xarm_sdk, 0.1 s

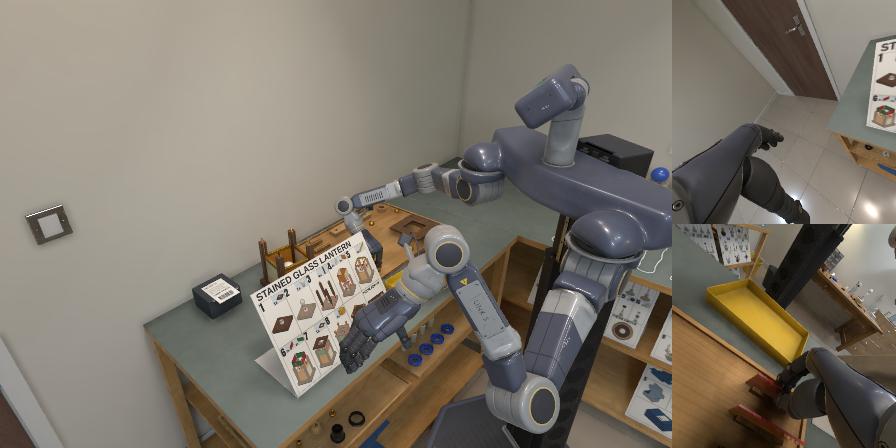R 310 -462 55, 0 0 -100, -50 86 0, 0, tips 15 40 124, 24 54 126, 7 54 125, -10 42 57, -22 41 51. L 535 209 362, 0 0 -100, -100 0 0, 96, tips 15 12 123, 21 -106 124, 4 -106 125, -13 -107 122, -28 -104 102. Base. Camera 733 759 963, -20 -84 -49, -96 26 -4
right.set_servo_cartesian([310.4, -462.1, 55.0, 179.8, 0.1, -149.7])
right.set_gripper_position(0)
right.move_thumb(15.0, 40.5, 124.3)
right.move_index(24.4, 53.8, 125.6)
right.move_middle(6.6, 54.4, 124.8)
right.move_ring(-9.7, 41.7, 56.7)
right.move_little(-21.8, 41.4, 51.3)
left.set_servo_cartesian([534.9, 209.2, 362.1, 179.9, 0.1, -90.0])
left.set_gripper_position(850)
left.move_thumb(15.0, 12.0, 123.1)
left.move_index(21.1, -105.7, 124.2)
left.move_middle(4.0, -106.2, 125.3)
left.move_ring(-12.5, -106.9, 121.6)
left.move_little(-28.1, -104.4, 102.2)
base.move(0.0, 0.0, 0.0)

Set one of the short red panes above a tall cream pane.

right.set_servo_cartesian([312.7, -463.1, 80.1, 179.8, 0.1, -150.7])
right.move_thumb(16.6, 52.8, 120.0)
right.move_index(22.7, 46.8, 123.0)
right.move_middle(6.0, 51.1, 123.5)
right.move_ring(-10.7, 42.6, 55.8)
right.move_little(-21.2, 40.6, 51.9)
left.set_servo_cartesian([534.8, 209.4, 362.2, 179.9, 0.1, -90.0])
base.move(0.0, -0.1, 0.0)
